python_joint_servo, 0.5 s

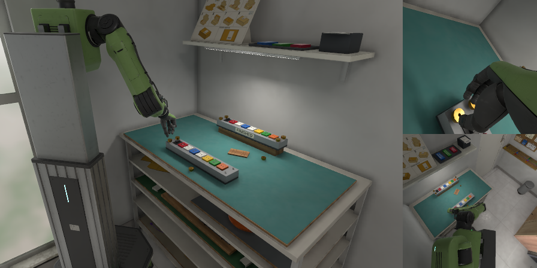R joints -38 34 120 -49 34, 285 -320 926, -2 -13 -99, 99 -13 0, 27, tips 15 26 124, 24 68 125, 6 68 126, -10 40 66. Torso joints 906. Base. Camera -959 -710 1483, 90 15 -40, 17 -98 1
arm.servo_j([-0.662, 0.592, 2.086, -0.848, 0.592])
arm.gripper.move(0.027)
arm.move_thumb(0.015, 0.026, 0.124)
arm.move_index(0.024, 0.068, 0.125)
arm.move_middle(0.006, 0.068, 0.126)
arm.move_ring(-0.010, 0.040, 0.066)
torso.move(0.906)
base.move(0.000, 0.000, 0.000)

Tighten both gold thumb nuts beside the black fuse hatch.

arm.servo_j([-0.649, 0.563, 2.034, -0.818, 0.571])
arm.gripper.move(0.028)
arm.move_thumb(0.015, 0.025, 0.125)
